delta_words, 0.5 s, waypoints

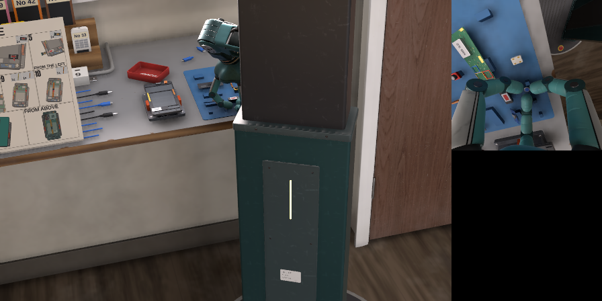R -19 979 1674, 0 100 0, -59 0 -80, 14, tips 0 -15 136, 13 7 136, -13 8 137. Base. Camera 979, -3 55 83, 100 5 0

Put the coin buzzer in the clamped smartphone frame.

R right 0 tipaway 0 close 11t500505500i496497500m505497500 B500500500
